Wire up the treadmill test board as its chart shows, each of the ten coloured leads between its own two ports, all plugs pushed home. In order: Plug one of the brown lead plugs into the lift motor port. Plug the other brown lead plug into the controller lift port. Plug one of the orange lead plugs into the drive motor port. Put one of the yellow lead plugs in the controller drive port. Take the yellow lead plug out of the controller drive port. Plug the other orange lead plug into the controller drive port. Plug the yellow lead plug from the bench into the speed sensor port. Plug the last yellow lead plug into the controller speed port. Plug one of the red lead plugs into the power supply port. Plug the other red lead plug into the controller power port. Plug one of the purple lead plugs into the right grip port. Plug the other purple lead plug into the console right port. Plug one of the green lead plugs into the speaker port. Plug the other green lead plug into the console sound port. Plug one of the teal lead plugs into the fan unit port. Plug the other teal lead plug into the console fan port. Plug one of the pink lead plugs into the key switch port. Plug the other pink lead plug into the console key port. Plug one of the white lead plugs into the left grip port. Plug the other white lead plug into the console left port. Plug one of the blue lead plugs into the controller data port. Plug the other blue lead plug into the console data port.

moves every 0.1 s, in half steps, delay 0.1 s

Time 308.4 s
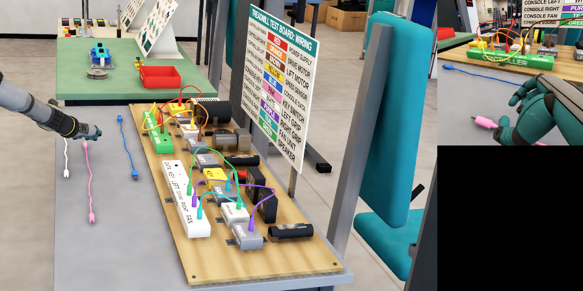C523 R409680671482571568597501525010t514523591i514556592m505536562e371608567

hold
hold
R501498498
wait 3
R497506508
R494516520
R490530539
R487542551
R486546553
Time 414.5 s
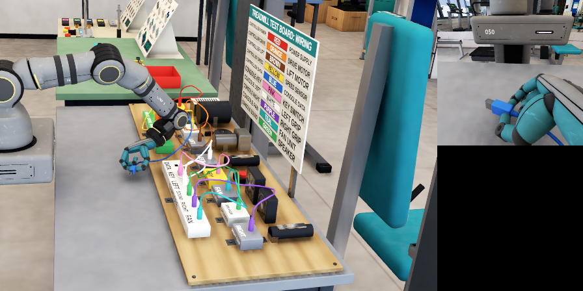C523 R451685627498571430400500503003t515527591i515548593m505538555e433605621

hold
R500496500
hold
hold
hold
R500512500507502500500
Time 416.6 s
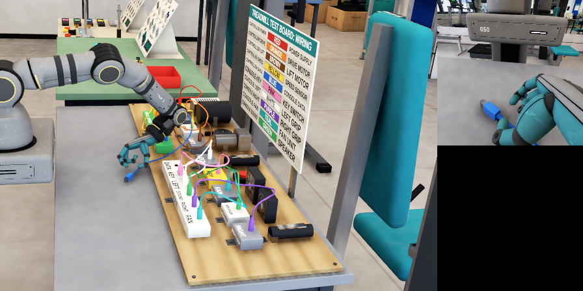C523 R451686633499574433400500502015t514520591i514558592m505537560e433606622

R500472519i500499500
R499486509
hold
hold
hold
R500506488500508500500
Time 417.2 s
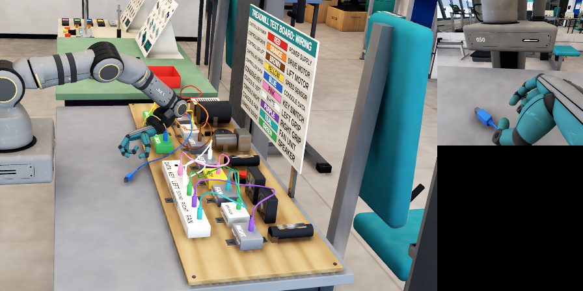C523 R451680637500571429400500501014t514520591i514557592m505537562e431606626

R499514476500518500500
R497528456500534500500
R494538442500546500500
R494544442500544500500
R493542451500536500500
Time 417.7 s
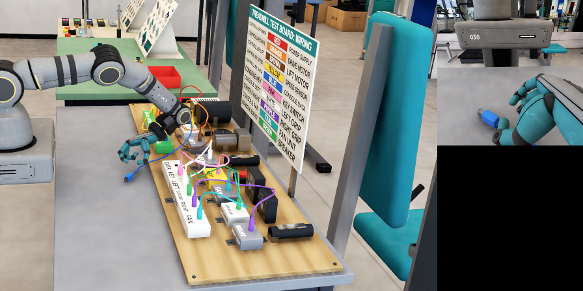C523 R450684632489571430401500516014t514520591i514557592m505537562e434607621

R492534467
R497526479t501503500i501497500
R497516489t501505500i501495500
R499510494i501495500
R499506497i500495500
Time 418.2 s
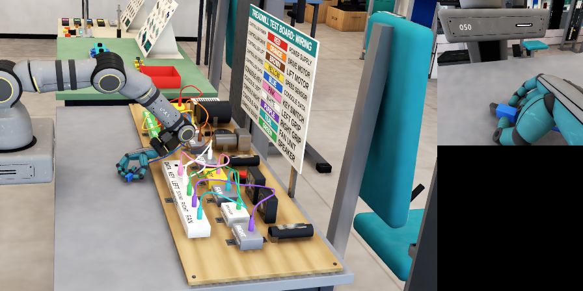C523 R449691625478571433405500531010t514523591i515555592m505537561e436610615

Rt500502500i500495500
Rt500502500i500495500
Rt500497500i501494500
Rt500502498i501496498
Rt501512493i502489492m500500499
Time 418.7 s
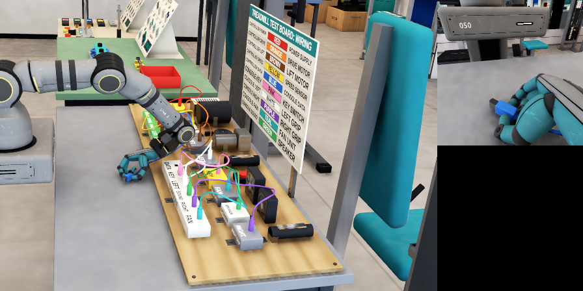C523 R448692625478571433405500531005t515525591i515548593m505537561e436611615

Rt502521488i504484487m500500497
Rt502522487i502483486
Rt503524486i501482486m500500497
Rt503522487i503482487
R500490500t503517491i503485490m500500497
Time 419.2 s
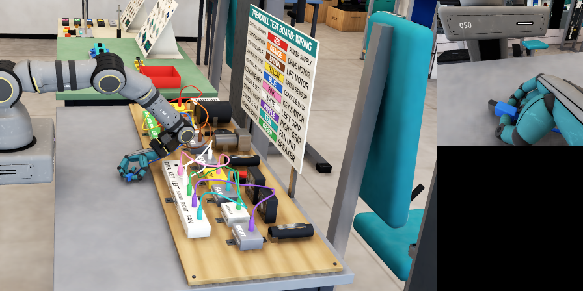C523 R448692625478571433405500531004t514526591i516547592m505538559e436611615

R500480500t503518490i503484489
R501462498t502517491i503485489m500500498
R501452498t501513493i502489492m500500498
R501452498t501511495i502490494m500500498
R500460500i501490493m500500498
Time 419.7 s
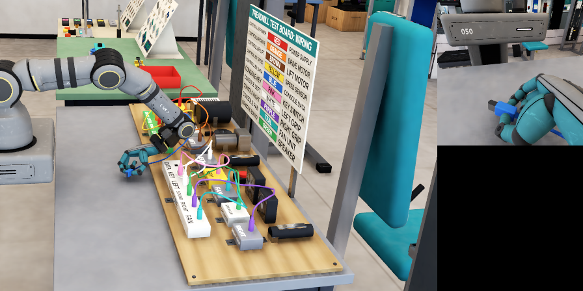C523 R449687625478571433405500531003t515527591i516547592m505538555e435607614

Rm500500498
R498488499
hold
hold
hold
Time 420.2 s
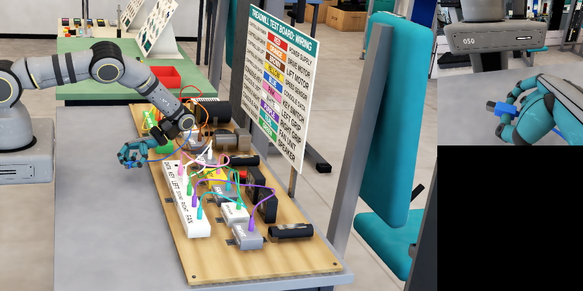C523 R448682625478571433405500531003t514527590i519547592m506538553e435603614

R503492499504508498500
R506482499509516494500
R510468499516530486500
R510458499523540479500t503510495i499489493
R511450497528552470500
R511446497531560465500t504512495i500488492
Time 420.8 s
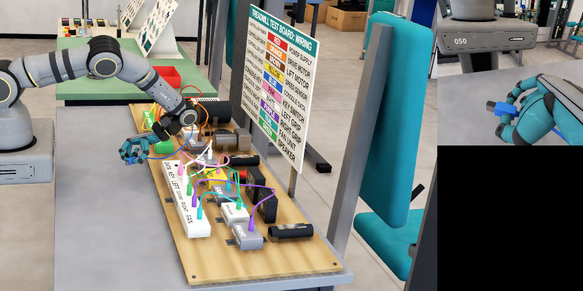C523 R449679625475575439409503541003t514527590i519547592m506538553e434597608

R511444497532564461500t503515493i502487491
R510446499531564458500t502517491i503486490
R508448498529562454500t502519490i504484488
R507450500527562453500t502521488i504482486
R512452500524562451500t503522486i505480484
